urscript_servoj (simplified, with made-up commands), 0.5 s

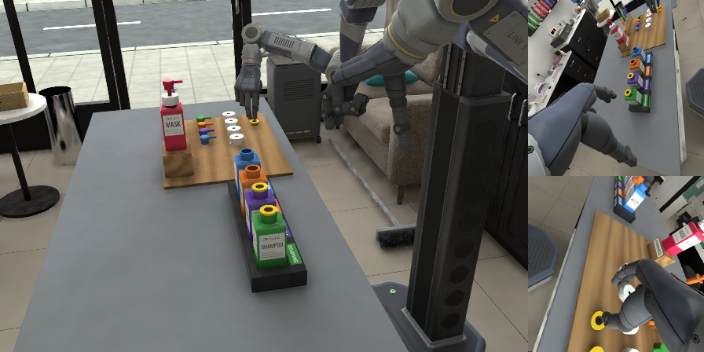R joints 90 34 -53 82 66 -107 -92, 337 -422 67, 1 1 -100, 42 91 1, 50, tips 15 14 124, 23 80 126, 7 80 125, -10 40 66, -22 39 60. L joints 85 82 -55 77 110 -108 -60, 381 446 351, 0 0 -100, -48 87 0, 96, tips 15 12 123, 23 -106 124, 6 -106 125, -10 -40 66, -21 -39 60. Torso joints 647. Base. Camera 683 1043 627, -22 -86 -46, -96 26 -3
right: servoj([1.5770, 0.5926, -0.9177, 1.4225, 1.1454, -1.8669, -1.6058])
right: rq_move(121)
right: set_thumb([0.015, 0.014, 0.124])
right: set_index([0.023, 0.080, 0.126])
right: set_middle([0.007, 0.080, 0.125])
right: set_ring([-0.010, 0.040, 0.066])
right: set_little([-0.022, 0.039, 0.060])
left: servoj([1.4803, 1.4310, -0.9513, 1.3510, 1.9193, -1.8782, -1.0404])
left: rq_move(0)
left: set_thumb([0.015, 0.012, 0.123])
left: set_index([0.023, -0.106, 0.124])
left: set_middle([0.006, -0.106, 0.125])
left: set_ring([-0.010, -0.040, 0.066])
left: set_little([-0.021, -0.039, 0.060])
set_torso([0.647])
set_base([0.000, 0.000, 0.0000])

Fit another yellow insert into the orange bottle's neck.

right: servoj([1.5736, 0.6447, -0.8978, 1.2792, 1.1424, -1.8427, -1.7236])
right: rq_move(120)
right: set_index([0.023, 0.079, 0.126])
left: set_middle([0.005, -0.106, 0.125])
left: set_little([-0.021, -0.039, 0.061])
